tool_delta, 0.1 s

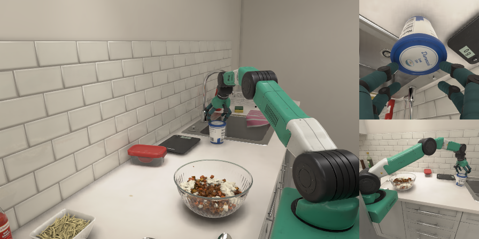R 189 378 1315, -11 87 48, -98 0 -22, 65, tips 19 -40 147, 18 41 147, -18 40 146, -18 -40 146. Camera 518, -1 28 96, 100 2 0

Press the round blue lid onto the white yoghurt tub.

R496500466500499500517t500492500i500509500m500508500r500492500
